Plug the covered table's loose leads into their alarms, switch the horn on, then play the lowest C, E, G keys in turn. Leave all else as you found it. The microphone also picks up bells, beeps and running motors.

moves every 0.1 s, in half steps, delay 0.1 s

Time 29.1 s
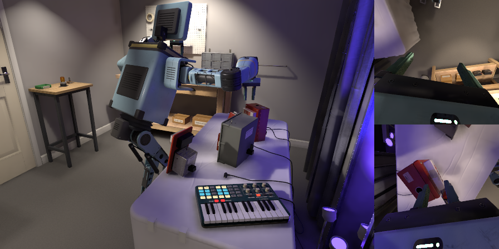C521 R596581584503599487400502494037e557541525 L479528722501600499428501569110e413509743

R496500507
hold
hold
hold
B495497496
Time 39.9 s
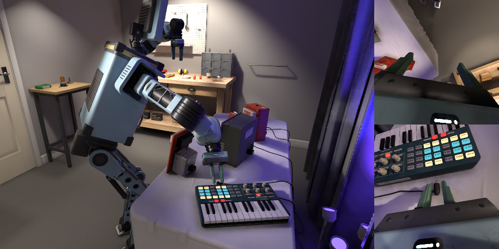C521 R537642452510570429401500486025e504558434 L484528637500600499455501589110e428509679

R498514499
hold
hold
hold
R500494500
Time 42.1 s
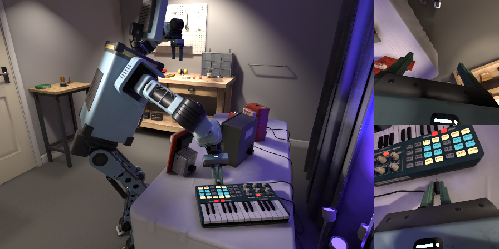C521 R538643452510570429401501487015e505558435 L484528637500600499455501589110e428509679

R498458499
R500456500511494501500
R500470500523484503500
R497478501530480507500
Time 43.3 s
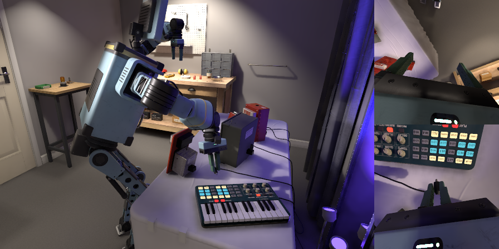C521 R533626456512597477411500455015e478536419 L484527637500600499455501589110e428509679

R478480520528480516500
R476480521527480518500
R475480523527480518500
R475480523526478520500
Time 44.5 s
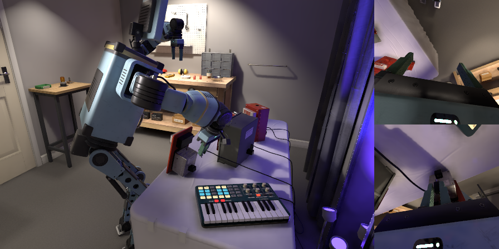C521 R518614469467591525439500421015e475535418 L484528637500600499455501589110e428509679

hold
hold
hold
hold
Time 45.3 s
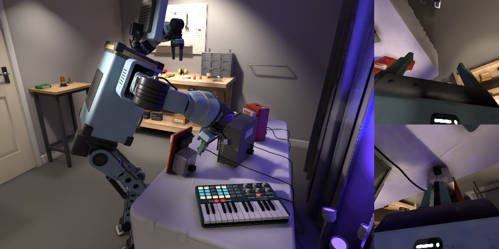C521 R518613470465590526441500419015e475536419 L484528637500600499455501589110e428509679

hold
hold
hold
hold
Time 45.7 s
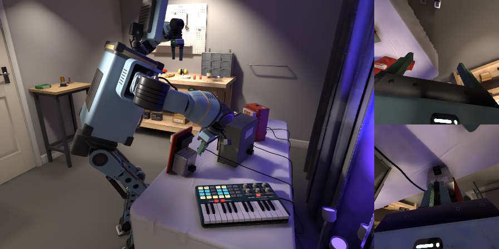C521 R518613470465590526441500419015e475536419 L484528637500600499455501589110e428509679

hold
hold
hold
hold
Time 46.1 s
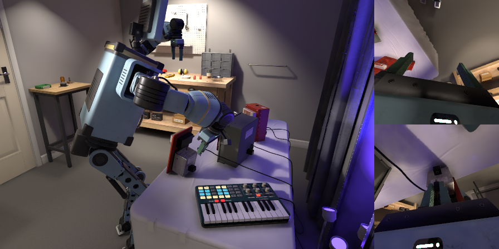C521 R518613470465590526441500419015e475536419 L484528637500600499455501589110e428509679

hold
hold
hold
hold
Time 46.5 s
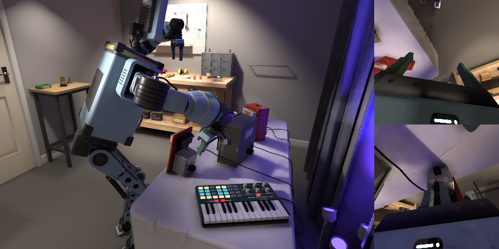C521 R518613470465590526441500419015e475536419 L484528637500600499455501589110e428509679

hold
hold
hold
hold
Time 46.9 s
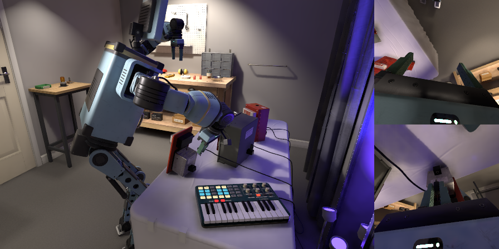C521 R518613470465590526441500419015e475536419 L484528637500600499455501589110e428509679

hold
hold
hold
R494512504508500511500
R487524507518500523500
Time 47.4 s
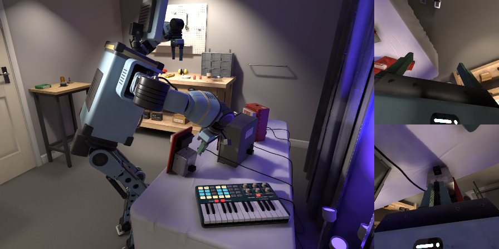C521 R517613470464589526441500419015e476536419 L484528637500600499455501589110e428509679

R485530508519500528500
R485532508519500528500
R486536506519500528500
R486540506520500526500
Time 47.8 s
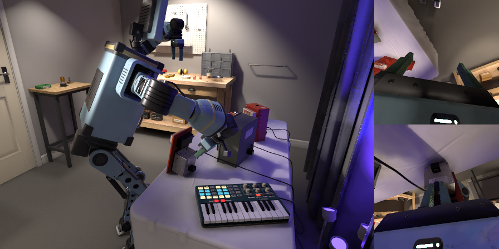C521 R514620471447576538441499419015e484540421 L484528637500600499455501589110e428509679

R488536505518500523500
R491526504511500517500
R495514502506500510500
hold
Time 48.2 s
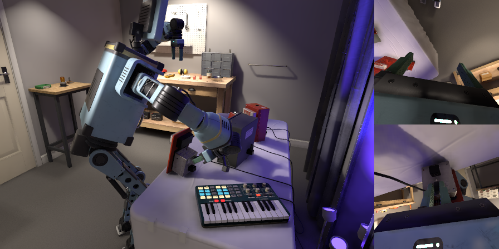C521 R512627472436562546441499420015e491545424 L484528637500600499455501589110e428509679

hold
hold
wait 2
R496506503501498498500
R491512504
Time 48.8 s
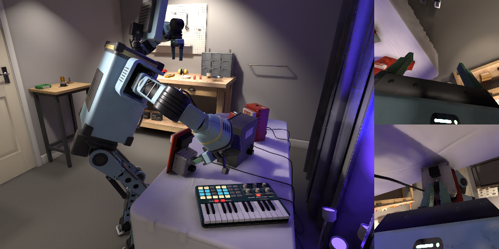C521 R512627473437562546441500419015e491545424 L484528637500600499455501589110e428509679

R491514504
R495514502
R496518503496500495500
R496520503492500489500
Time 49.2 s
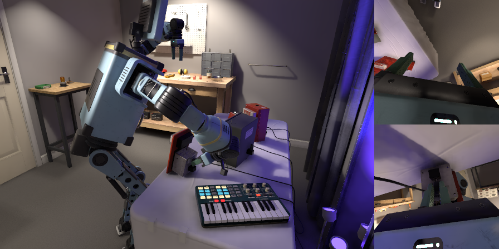C521 R511630473437563546441500419015e491545425 L484528637500600499455501589110e428509679

R495526502491498486500
R494530504493500487500
R495526504495500493500
R496520503
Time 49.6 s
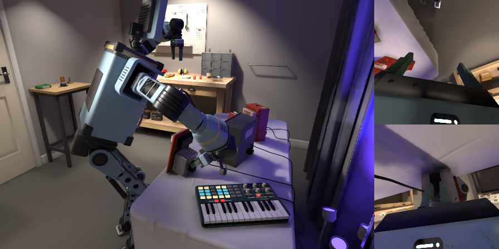C521 R510632473441568543441500419015e490544424 L483528637500600499455501589110e428509679

R496508503
R498496504
R499494502
hold
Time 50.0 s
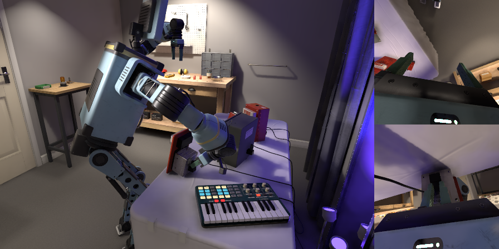C521 R510632473442570542441500419015e489544423 L484528637500600499455501589110e428509679

hold
hold
R500500500
hold
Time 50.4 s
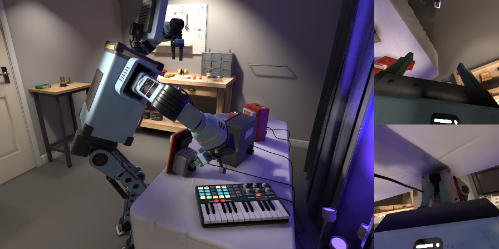C521 R510632474442570542441500419015e489544423 L484527637500600499455501589110e428509679

hold
hold
R500500500
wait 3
R500500500500500500510
hold
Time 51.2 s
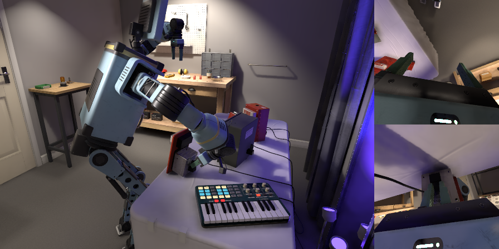C521 R510632473442570542441500419023e489544424 L484528637500600499455501589110e428509679

hold
hold
R503496499
R517480489
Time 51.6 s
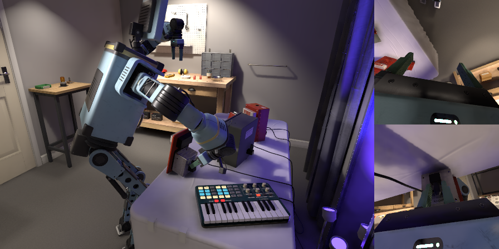C521 R510632473442570542441500419025e489544423 L484528637500600499455501589110e428509679

R533464479500498500504
R529462488496486495500
R516466504491474491500
R512468513488470487500
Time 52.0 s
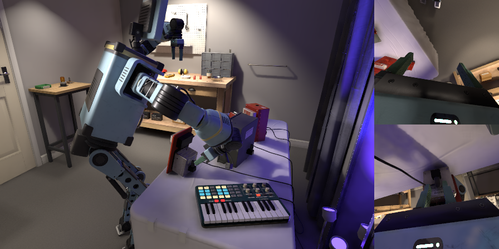C521 R516623472441574532452499412029e489543424 L484528637500600499455501589110e428509679

R511466514488468485506
R511468514489468486500
R511468517491468486503
R513468518492470485500
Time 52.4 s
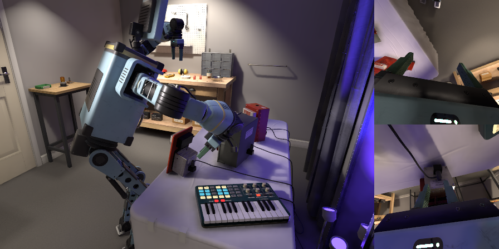C521 R518617475444581514471497404038e491543425 L484528637500600499455501589110e428509679

R513470518493470483503
R512470520493468483500
R514470521493468483503
R516470522495470484500
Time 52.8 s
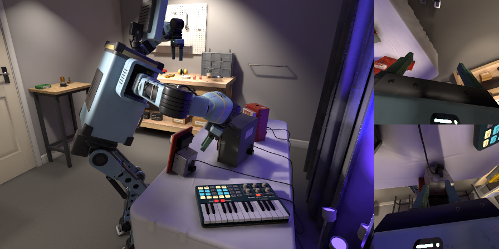C521 R521611479453588498493494400044e494544426 L484528637500600499455501589110e428509679

R518470523496470482503
R519472525497468483500
R520472526497468483503
R524472528497468483500
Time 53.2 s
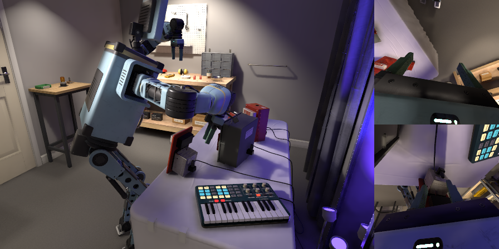C521 R525604484467594486516491402050e499545429 L484528637500600499455501589110e428509679

R525472526499470484503
R527472527499470484500
R528472528500468482503
R532472530500468482500
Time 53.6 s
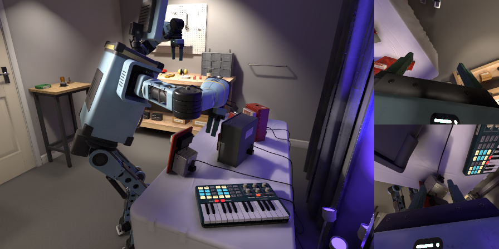C521 R531598490484597480537487408056e504547433 L484528637500600499455501589110e428509679

R533472528499468484503
R536472530501468485500
R538472531501468485503e525494522
R541474530501466485500
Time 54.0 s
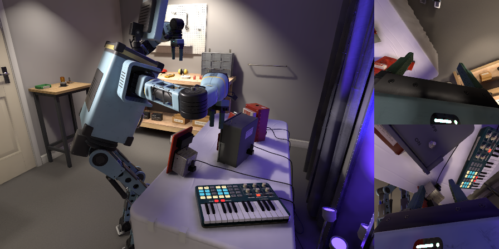C521 R539592497500598478556482419062e509547437 L484528637500600499455501589110e428509679

R544472529501466485503
R547472531500468487500
R547472531500468487500
R541478525501474489500
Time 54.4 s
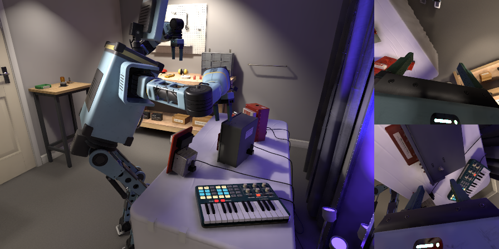C521 R550585504517597481574474437065e514546442 L484528637500600499455501589110e428509679

R531484518500480491500
R518492509501488494500
R505496503
hold
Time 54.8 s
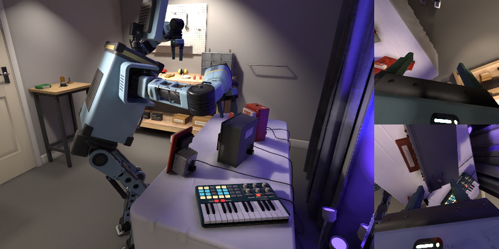C521 R553584506522596483577472443065e516546444 L484528637500600499455501589110e428509679

hold
R500518500500502500500
R500532500499502502496
R500536500499502502500
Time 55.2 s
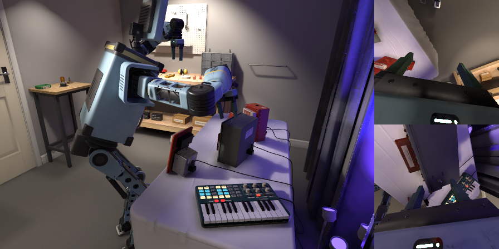C521 R553588506521596483577473442061e515547443 L484528637500600499455501589110e428509679

R499530502
R500518500
R500506500
hold
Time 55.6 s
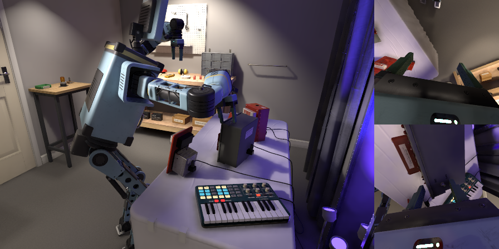C521 R553591506521596482576473442061e515548443 L484528637500600499455501589110e428509679

R500500500500500500493
hold
R500500500500500500493
hold
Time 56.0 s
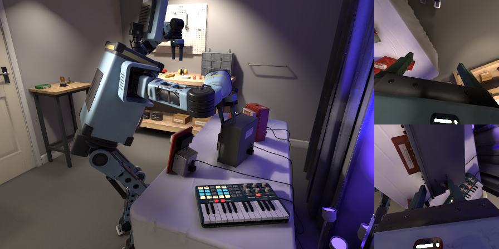C521 R553591506521596482576473442047e515548443 L484528637500600499455501589110e428509679

R500500500500500500493
hold
R503500499501500498493
hold
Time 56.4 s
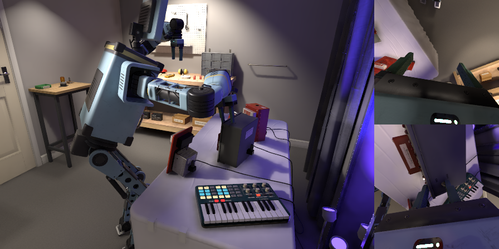C521 R553591506521596483577473442041e515548443 L484528637500600499455501589110e428509679

hold
R503500499500502500504
hold
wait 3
R503500499501500498514
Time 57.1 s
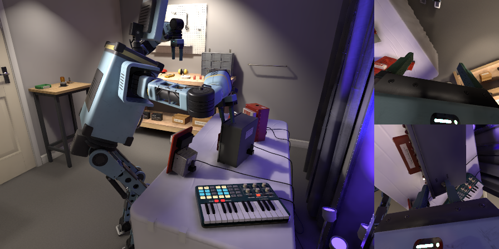C521 R553591506521596483577473442040e515548443 L484528637500600499455501589110e428509679

hold
hold
hold
R500484500500502500511
R500456500
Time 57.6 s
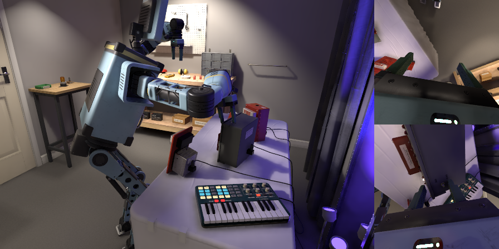C521 R553590506521596483576473441066e515548443 L484528637500600499455501589110e428509679

R490454479499496502504
R473484443502488505500
R461510415504484506504
R456520406505482507500
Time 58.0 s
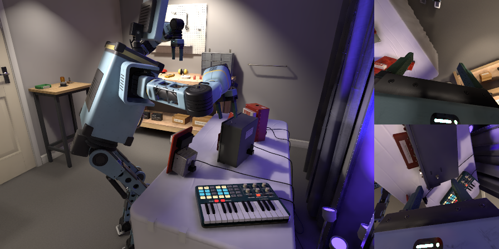C521 R549585498520597485580475446074e506545434 L484528638500600499455501589110e428509679

R457524408504482509504
R460528412503482508500
R462532411504482506504e389478450
R461536413504482506500
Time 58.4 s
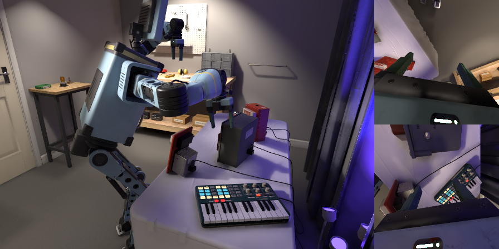C521 R540591476516598491589482458082e482539421 L484528637500600499455501589110e428509679

R462538411504482506504
R461542413504482506500
R462540416502484505504
R463542414502484505500
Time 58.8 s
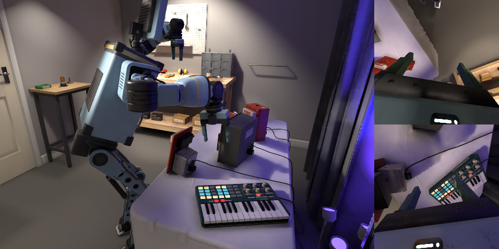C521 R531600457513599495594486469090e461535416 L484528637500600499455501589110e428508679

R463544414502482505504e431490498
R465546415502482505500e439496500
R465546415502482505504e452498502
R463546414502484505500e458498503
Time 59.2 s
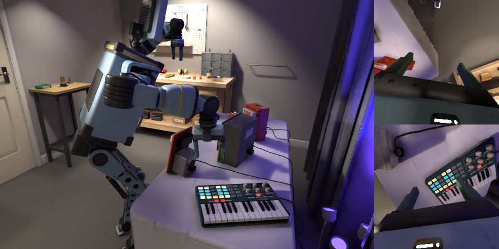C521 R525609441510599498597490480098e448533416 L484528637500600499455501589110e428509679

R464544416502484505504e467500503
R465546415502482505500e474502502
R465544415500482504504e481506502
R463544414500482504500e487510500
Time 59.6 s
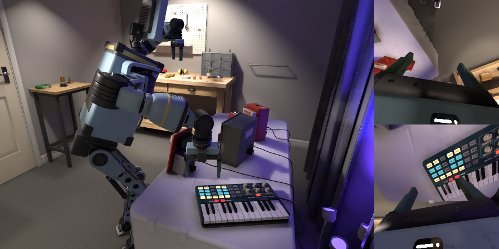C521 R517618422506600501600494493106e442534417 L484527637500600499455501589110e428509679

R463542414500484504504e491512500
R464540412499484506500e498514499
R467534420499484506500e501518498
R474526437498488504500
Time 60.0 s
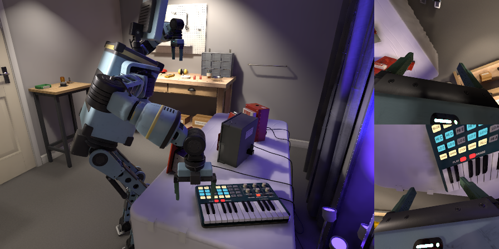C521 R509627403502600501600498505110e441537416 L484528637500600499455501589110e428509679

R481518459499492502500
R493508483499496502500
hold
R500498500
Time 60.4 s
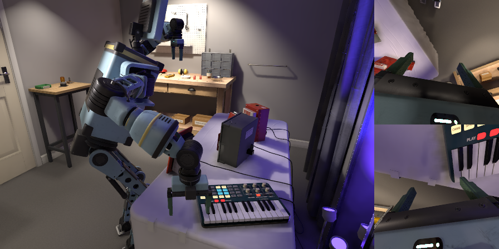C521 R506630396500600501600500510110e441538416 L484528637500600499455501589110e428509679

hold
R500506500
R499520497498498499500
R499528497
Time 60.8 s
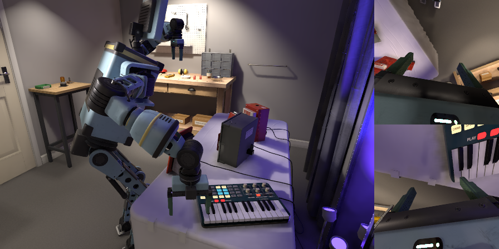C521 R506631396500600500599500510110e442539416 L484528637500600499455501589110e428509679

R498528499
R500528500
R500528500
R500520500e505516498
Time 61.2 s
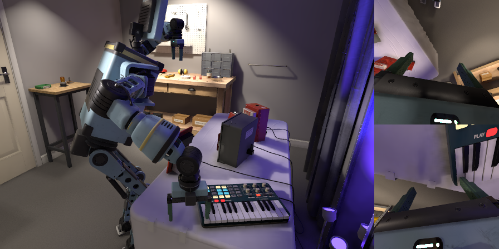C521 R506638395501600500599499511109e444541416 L484528637500600499455501589110e428509679

R500510500
R500510500
hold
hold
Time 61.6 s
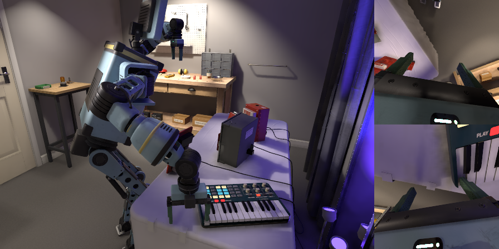C521 R506638395502600500599498511109e443542416 L483528638500600499455501589110e428508679

R503486499
R511466501
R538470504
R559488508
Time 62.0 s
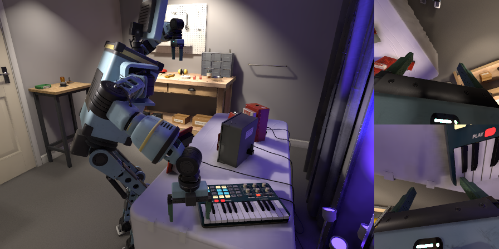C521 R509634395501600500599499511110e445540416 L484528637500600499455501589110e428508679

R548510507e549516496
R520526501e523520498
R503526499
R500520500500500500500
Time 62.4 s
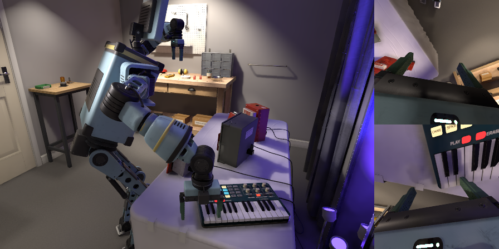C521 R516637396501600500599499511110e451543415 L484527637501600499455501589110e428508679

R500514500
R500504500
R502486501
R511468501
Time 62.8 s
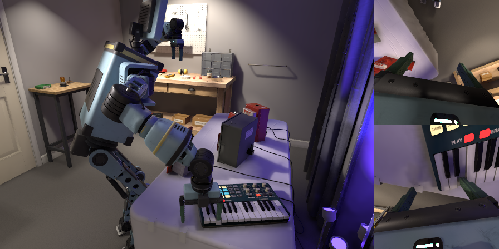C521 R516638396501600500599499511109e451542415 L484528637500600499455501589110e428509679

R538472504
R559490508
R546512506
R520524501
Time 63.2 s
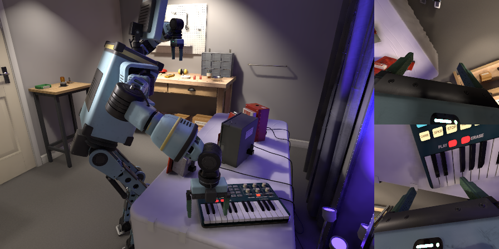C521 R524634397500600500599500511110e459542415 L484528637500600499455501589110e428509679

R504526497e511516501
R500520500e509512500
R500512500e504506500
hold
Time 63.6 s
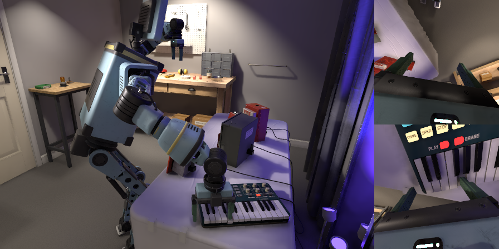C521 R525638397501600500599499511109e461544416 L483527637501600499455501589110e428508679

hold
hold
R500468500
R500428500500500500500
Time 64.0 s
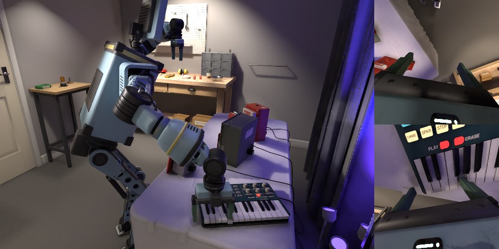C521 R526636397501600500599499511110e460544415 L484528637500600499455501589110e428509679

R498410499e467474499
R498410499e469480500
R498416499e475482501
R500418500e481480502
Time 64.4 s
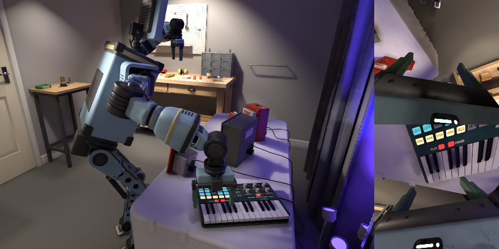C521 R526619397502600500599498511110e453539415 L484527637500600499455501589110e428508679

R498432499e486484502
R500448500e490488502
R500472500
hold
